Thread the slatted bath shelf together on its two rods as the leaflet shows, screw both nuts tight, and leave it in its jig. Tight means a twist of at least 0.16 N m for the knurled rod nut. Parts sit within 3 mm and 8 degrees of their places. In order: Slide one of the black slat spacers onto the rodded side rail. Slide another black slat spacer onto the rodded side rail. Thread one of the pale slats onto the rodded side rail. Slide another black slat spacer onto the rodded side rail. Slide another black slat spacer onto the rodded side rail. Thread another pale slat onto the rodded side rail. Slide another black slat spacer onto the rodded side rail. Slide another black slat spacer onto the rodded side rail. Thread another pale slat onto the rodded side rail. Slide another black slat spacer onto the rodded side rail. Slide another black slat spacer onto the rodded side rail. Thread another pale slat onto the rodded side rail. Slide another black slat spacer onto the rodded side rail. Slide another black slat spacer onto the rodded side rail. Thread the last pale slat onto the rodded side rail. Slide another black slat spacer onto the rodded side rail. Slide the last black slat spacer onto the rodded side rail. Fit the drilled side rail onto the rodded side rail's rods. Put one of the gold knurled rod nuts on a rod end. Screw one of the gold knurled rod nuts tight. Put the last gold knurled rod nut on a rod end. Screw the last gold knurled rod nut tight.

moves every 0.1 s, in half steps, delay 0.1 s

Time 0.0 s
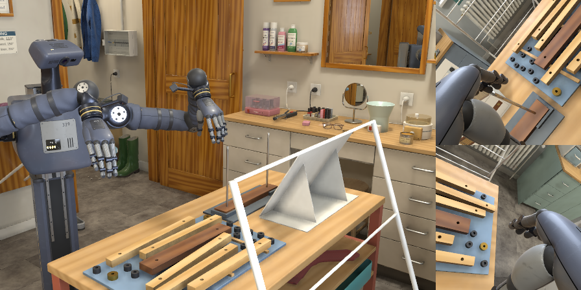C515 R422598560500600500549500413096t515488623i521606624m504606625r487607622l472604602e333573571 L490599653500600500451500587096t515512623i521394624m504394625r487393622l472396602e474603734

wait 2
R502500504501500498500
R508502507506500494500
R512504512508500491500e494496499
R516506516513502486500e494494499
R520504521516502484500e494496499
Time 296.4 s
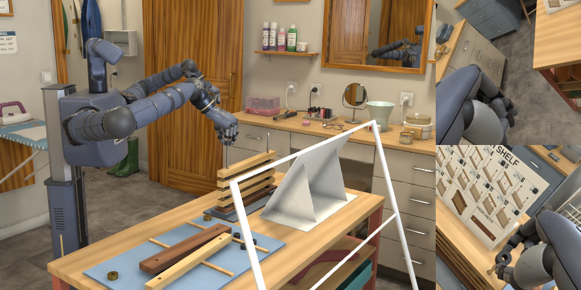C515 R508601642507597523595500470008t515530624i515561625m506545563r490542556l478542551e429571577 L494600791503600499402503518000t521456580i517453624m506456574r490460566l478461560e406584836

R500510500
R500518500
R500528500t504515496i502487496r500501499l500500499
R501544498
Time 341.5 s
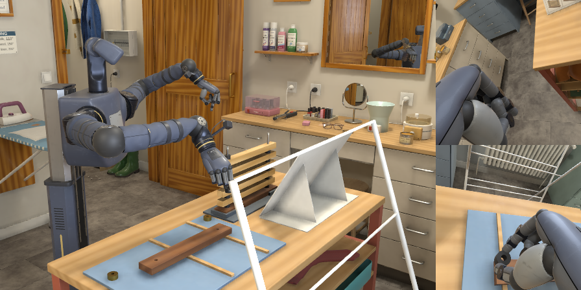C515 R506624607523597511545499411008t516529624i516560625m507545565r490541558l478541552e423579571 L494600791503600500402503518000t521456580i517453624m506456574r490460566l478461560e406584836

R468404574499482502500t501514496i502487495r499501499l500500499
R479408580499480502500
R494416589502480501500r500501499
R521436598502478501500t501511497i501490497e553458552
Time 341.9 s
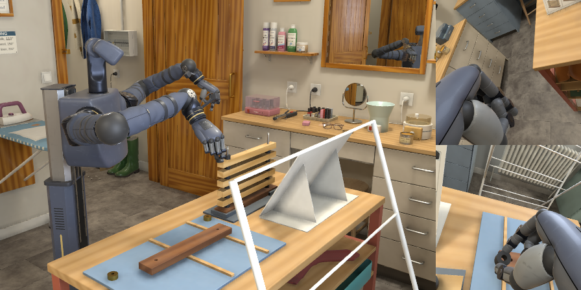C515 R500604623520597513557499418008t515530624i516560625m507545563r490542557l478542551e428570577 L494600791503600500402503518000t521456580i517453624m506456574r490460566l478461560e406584836

R546460603500478500500t501510497i501491497e565466563
R567482604500480500500t501508498i501493498e570478571
R576496600500482500500t501510497i501491497e570488578
R581502596500482500500t502511497i502489496e566494582
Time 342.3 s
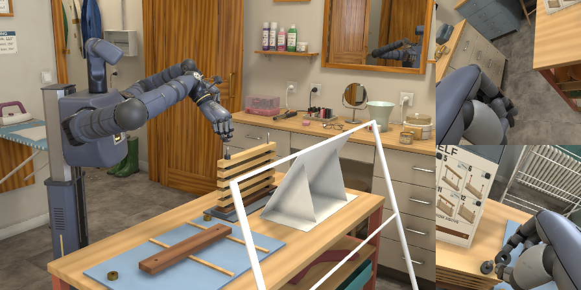C515 R511596645517597516568500427008t515530624i516560625m507545563r490543556l478542551e442565592 L494600791503600500402503518000t521456580i517453624m506456574r490460566l478461560e406584836

R581504596501482498500t502513497i502488496e563500587
R581504596501482498500i502487496e556502591
R582502594501482498500t501513496e550504594
R579504590501484498500e543506597
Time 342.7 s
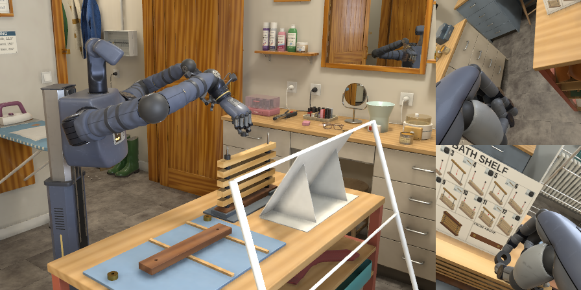C515 R527597666514597518578500437007t516530624i516560625m507545563r490543556l478542551e454565611 L494600791503600500402503518000t521456580i517453624m506456574r490460566l478461560e406584836

R574508587501486498500e536510597
R563510574501490498500
R551508560
R537508540
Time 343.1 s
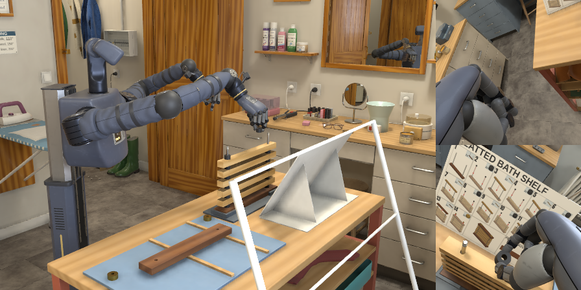C515 R542598683512597520583501444007t516530624i515561625m507545563r490543556l478542551e460567631 L494600791503600500402503518000t521456580i517453624m506456574r490460566l478461560e406584836

R524506526
R512504512t501510497i502489496
R505500503t500506499i501493498
Rt500504499i501494498m500500501
